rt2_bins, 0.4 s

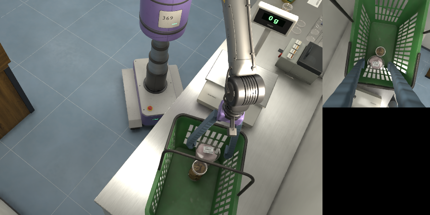R 915 7 1083, 0 0 -100, -42 -91 0, 124. Camera 1296 -353 2116, -49 16 -86, 17 98 9

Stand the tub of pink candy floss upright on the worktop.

0 128 128 106 128 128 128 88
